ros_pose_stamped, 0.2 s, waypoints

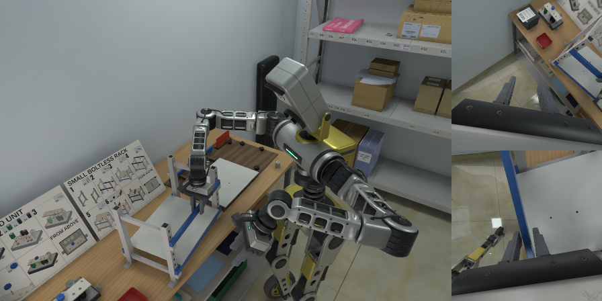R 471 -95 1020, 13 13 -98, 64 -76 -1, 26. L 484 282 1181, 51 -19 -84, -34 -94 1, 45. Base. Camera 745 843 1943, -33 -76 -55, -91 42 -3
right_pose: {position: {x: 0.4709, y: -0.0948, z: 1.0203}, orientation: {x: -0.936, y: -0.341, z: -0.081, w: 0.037}}
right_gripper: {position: 0.0256}
left_pose: {position: {x: 0.4842, y: 0.2818, z: 1.1809}, orientation: {x: 0.945, y: -0.164, z: 0.280, w: 0.052}}
left_gripper: {position: 0.0445}
base: {forward: 0.0000, left: 0.0000, turn_left: 0.000}

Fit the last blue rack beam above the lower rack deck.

right_pose: {position: {x: 0.4683, y: -0.0972, z: 1.0393}, orientation: {x: -0.936, y: -0.341, z: -0.081, w: 0.038}}
left_pose: {position: {x: 0.4841, y: 0.2818, z: 1.1811}, orientation: {x: 0.944, y: -0.164, z: 0.280, w: 0.052}}
